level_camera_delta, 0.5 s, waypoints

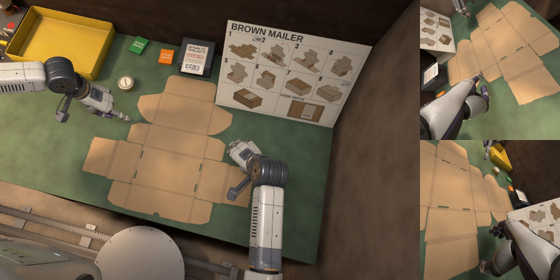R 110 917 236, 17 98 -2, -58 12 81, 68, tips 15 13 124, 21 96 125, 4 96 125, -12 97 122, -28 97 106. L -353 899 401, -38 92 4, -92 -38 2, 0, tips 27 -84 88, 27 -145 95, 5 -40 64, -10 -38 59, -21 -38 54. Base. Camera 1871, 1 94 33, 100 -1 0

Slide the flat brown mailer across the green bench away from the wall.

R490515512499488498500t500500500i500500500m500500500r500500500l500500500 L474526489496519505500t500500500i500499498m500500500r500500500l500500500 B500500500
